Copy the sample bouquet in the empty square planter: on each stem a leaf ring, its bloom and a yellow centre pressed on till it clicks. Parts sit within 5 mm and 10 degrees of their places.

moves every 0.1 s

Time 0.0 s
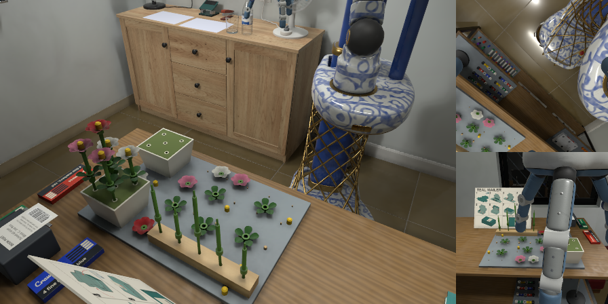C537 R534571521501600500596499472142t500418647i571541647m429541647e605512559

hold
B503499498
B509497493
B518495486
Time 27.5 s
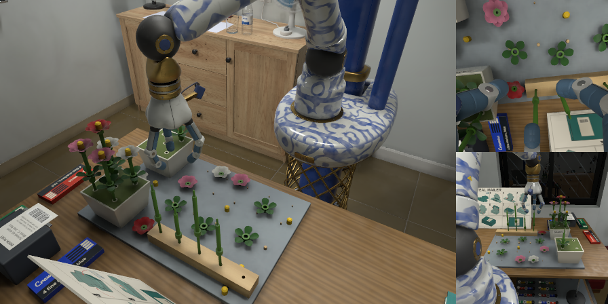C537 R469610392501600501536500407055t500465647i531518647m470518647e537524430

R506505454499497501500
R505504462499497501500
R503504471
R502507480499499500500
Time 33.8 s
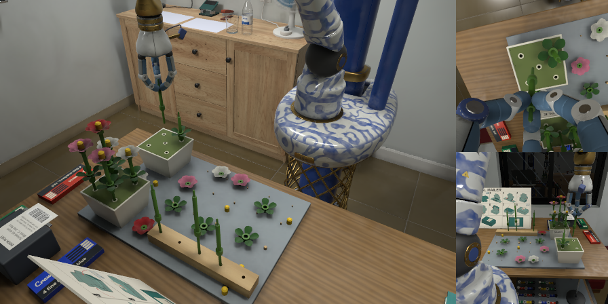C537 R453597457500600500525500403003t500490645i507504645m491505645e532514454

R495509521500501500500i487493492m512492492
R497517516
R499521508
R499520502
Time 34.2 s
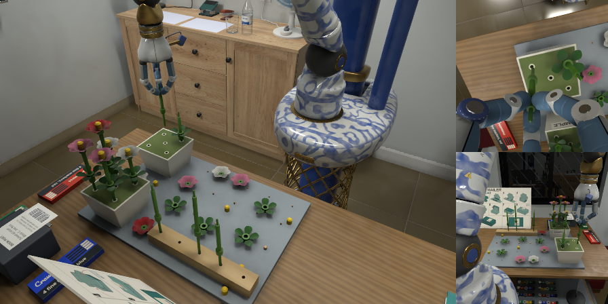C537 R452605462501600500524499403003t500490645i507504645m491505645e528515455

R500513500
hold
hold
hold
R500500500
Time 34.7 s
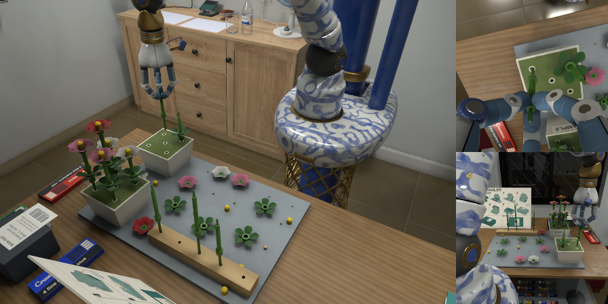C537 R452607462500600500524500403003t500490645i507504645m491505645e527516455

R499502499
R498503498501500501500
R498504497
R499504498500500501500
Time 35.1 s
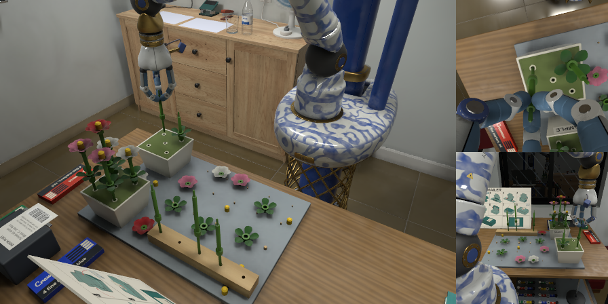C537 R451608462499600501524501403003t500490645i507504645m491505645e527516454

R500505499500500501500
R500505499
R500505499
R500505500
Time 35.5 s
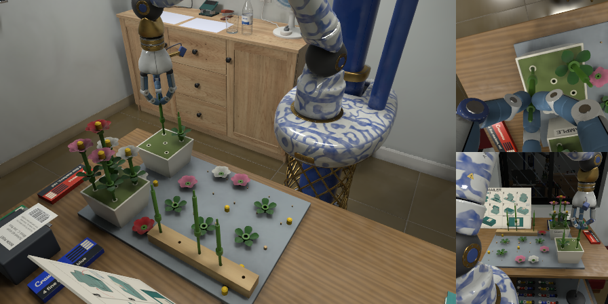C537 R451611461499600501524501403003t500490645i507504645m491505645e527517454

R500505500
R500505500
R500505500
R500505500
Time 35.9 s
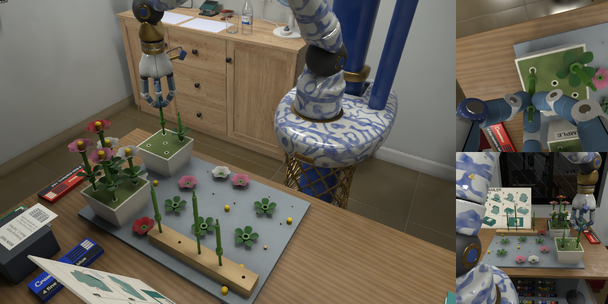C537 R451613461498600501524501403003t500490645i507504645m491505645e526517453

R500505500i488493493m512493493
R500505500
R500505500
R500505500
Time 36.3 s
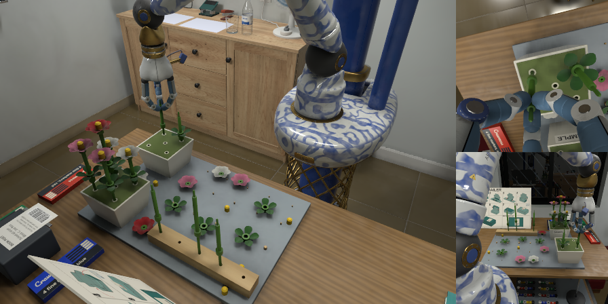C537 R451616461499600501524501403003t500490645i508504645m491505645e525518453

R500505500
R500505500
R500505500
R500505500
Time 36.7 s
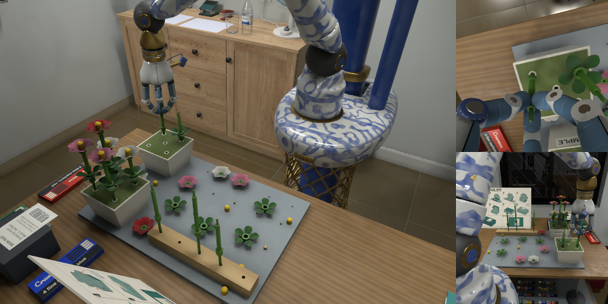C537 R451618461499600501524501403003t500490645i508504645m491505645e524519453

R500505500t500509495i489494493m511493493
R501505500
R501503500
hold
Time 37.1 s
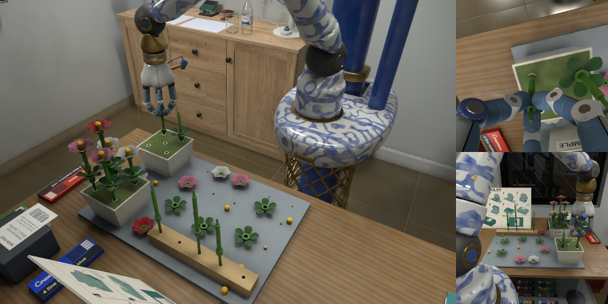C537 R451620461498600501524501403003t500490645i508504645m491505645e523519452

hold
Rt500505498i494497497m506496497
R500499500t500500501i499500500m501500500
Rt500499500i501500500m499500500
Rt500499499i501501499m499501499
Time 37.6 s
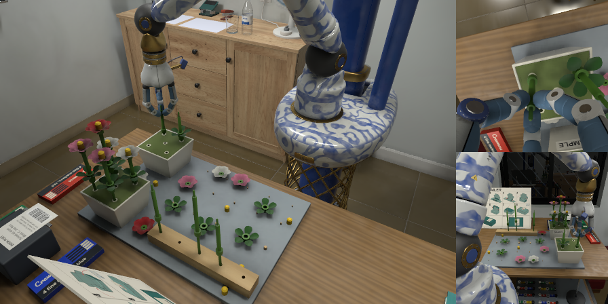C537 R451619461498600501524501403007t500488646i509505646m490506646e523519452

Rt500498499i502501499m498501499
Rt500497500i502501500m498501500
Rt500491501i509505501m492505501
R500498500t500486501i514508501m487507501
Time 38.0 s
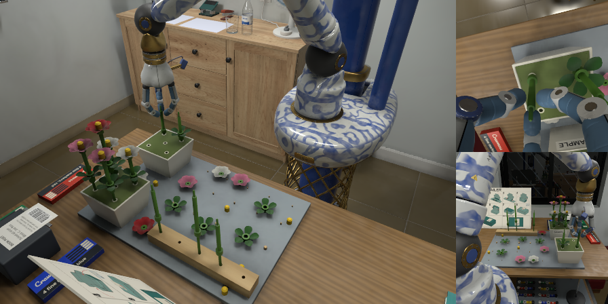C537 R451619461498600501524501403018t500482646i514508646m485509646e523519452

R500487500t500482501i517510501m483509501e505497498
R500475499t500481500i517510501m482510501
R501470498500501500500t500484500i515509501m485508501
R502471495500502500500i510506500m491505500
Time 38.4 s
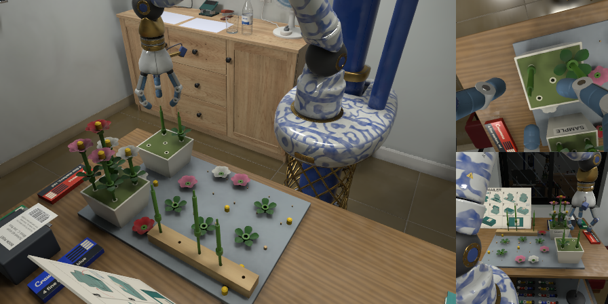C537 R451609461498600501523501403062t500460647i533519647m466519647e527516453

R506483485500504500500
R510496475500506500500
R514508466500508499500
R516515460500510499500
